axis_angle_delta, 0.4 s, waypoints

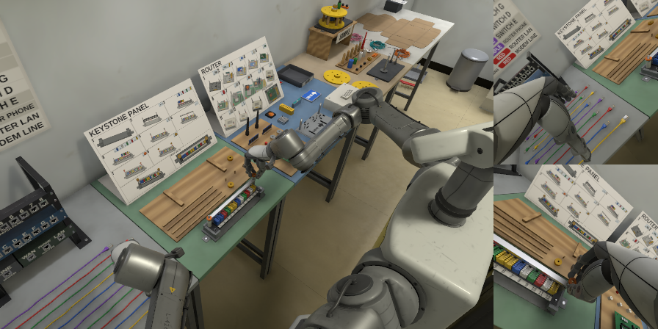R 608 -134 103, 0 0 -100, 100 0 0, 8, tips 16 35 134, 26 61 135, 7 58 135, -11 46 61. L 562 397 191, -1 0 -100, -98 20 0, 104, tips 9 10 133, 25 -112 135, 6 -113 135, -11 -113 131. Base. Camera 122 562 995, 43 -57 -71, -77 -64 5

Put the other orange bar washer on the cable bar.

right position: 0.1 0.0 -0.4; rotation: 0.71 -0.67 0.22 2.2; gripper: 0.0; thumb: -0.1 1.1 -0.4; index: -0.2 -0.7 -0.2; middle: 0.0 -0.4 -0.2; ring: 0.0 0.0 0.0
left position: 0.0 0.0 0.0; rotation: 0.00 -1.00 0.01 0.5; thumb: 0.0 0.0 0.0; index: 0.0 0.0 0.0; middle: 0.0 0.0 0.0
base: 0.0 0.0 0.0
